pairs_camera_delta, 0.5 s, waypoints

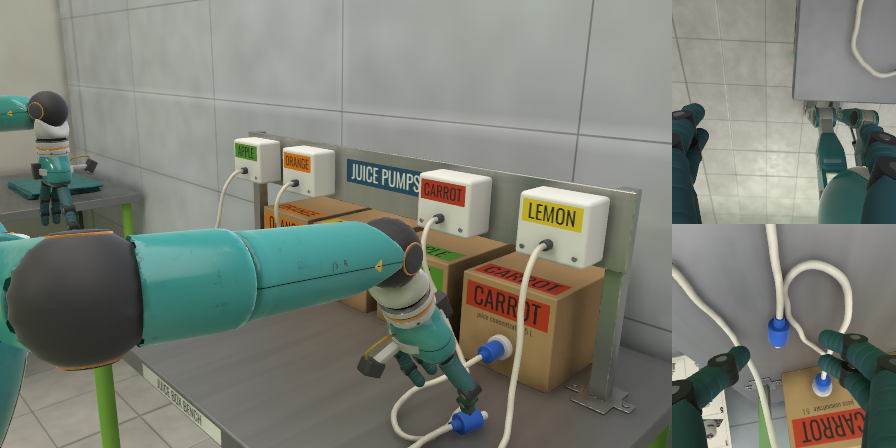R 134 202 734, 35 74 57, -56 -32 76, 58, tips 0 -38 145, 12 37 147, -12 37 146. L -563 3 1212, -1 96 27, 66 21 -72, 126, tips 0 75 145, 12 -74 147, -12 -74 147. Base. Camera 469, 1 -96 -27

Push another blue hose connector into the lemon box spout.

R: position x=+24 y=+33 z=+24 rotation rx=+0.3 ry=+6.7 rz=+1.4 grip=-16 thumb thumb_x=+0 thumb_y=+10 thumb_z=+0 index index_x=+0 index_y=-9 index_z=+0 middle middle_x=+0 middle_y=-9 middle_z=+0 | L: position x=-1 y=+0 z=+0 rotation rx=-0.3 ry=+0.1 rz=-0.4 | base forward=+0 left=+0 turn_left=+0.0
